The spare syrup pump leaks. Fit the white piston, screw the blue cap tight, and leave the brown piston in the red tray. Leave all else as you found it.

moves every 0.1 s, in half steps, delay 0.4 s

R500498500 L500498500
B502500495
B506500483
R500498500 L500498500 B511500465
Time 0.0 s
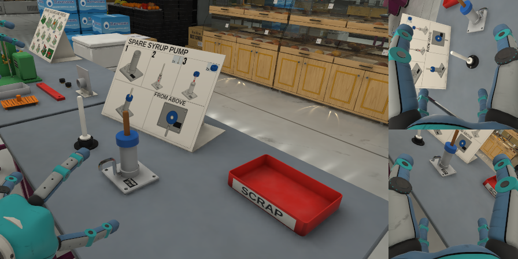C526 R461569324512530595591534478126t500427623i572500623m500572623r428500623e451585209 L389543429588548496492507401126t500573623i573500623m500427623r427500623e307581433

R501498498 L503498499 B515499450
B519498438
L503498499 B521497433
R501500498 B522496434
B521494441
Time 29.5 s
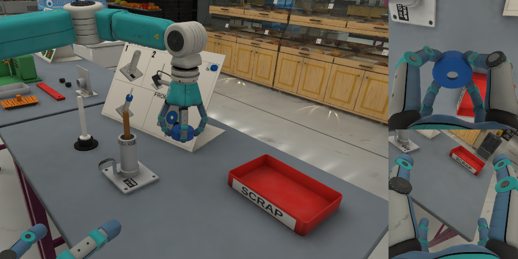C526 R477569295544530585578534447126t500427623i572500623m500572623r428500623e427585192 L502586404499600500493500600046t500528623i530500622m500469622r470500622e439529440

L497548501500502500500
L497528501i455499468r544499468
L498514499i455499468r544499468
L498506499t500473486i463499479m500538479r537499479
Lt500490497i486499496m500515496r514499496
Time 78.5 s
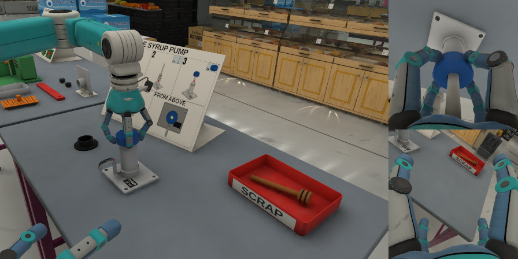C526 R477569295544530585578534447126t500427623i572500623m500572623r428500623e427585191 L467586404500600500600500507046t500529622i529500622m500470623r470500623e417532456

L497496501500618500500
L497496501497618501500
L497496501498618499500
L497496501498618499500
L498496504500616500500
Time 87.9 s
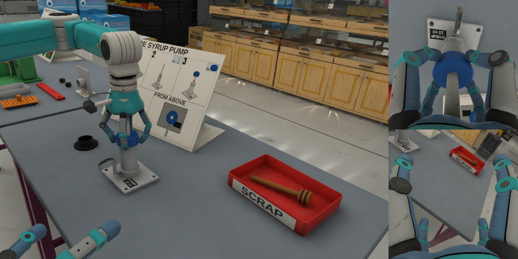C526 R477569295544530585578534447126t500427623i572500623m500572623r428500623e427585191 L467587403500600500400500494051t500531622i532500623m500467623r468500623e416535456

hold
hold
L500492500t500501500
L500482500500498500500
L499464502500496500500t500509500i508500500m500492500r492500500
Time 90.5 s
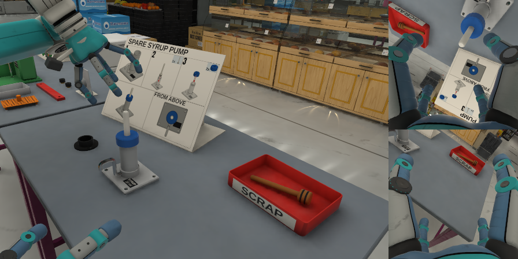C526 R477569295544530585578534447126t500427623i572500623m500572623r428500623e427585191 L462552403553584510420554473105t500560623i559500623m500441623r441500623e409536459

hold
hold
hold
hold
hold
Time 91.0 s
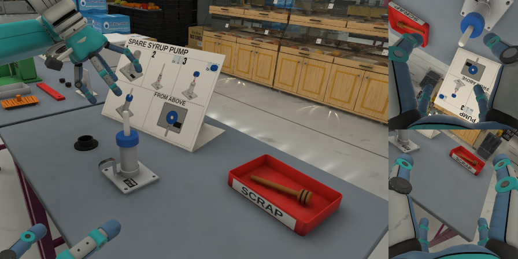C526 R477569295544530585578534447126t500427623i572500623m500572623r428500623e427585191 L462552403553584510420554472105t500560623i559500623m500441623r441500623e409536459

hold
hold
hold
hold
hold
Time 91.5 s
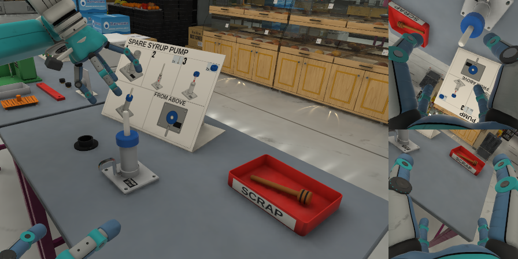C526 R477569295544530585578534447126t500427623i572500623m500572623r428500623e427585191 L462552403553584510420554472105t500560623i559500623m500441623r441500623e409536459

done
